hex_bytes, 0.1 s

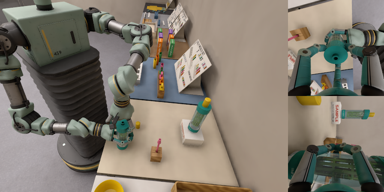R -18 649 397, 99 17 -4, 13 -86 -50, 3, tips 0 -9 142, 4 0 138, -13 8 140. L -60 549 385, -2 100 0, -97 -2 -25, 52, tips 0 33 145, 26 -22 146, -34 -12 146. Base. Camera 1511, 5 68 73, 100 -7 0

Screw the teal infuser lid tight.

8098098027F37F17E9EAB80080080080080080080080080080080B8047DC8073D3BBF80080080080B8187FD8137E17F1800800800
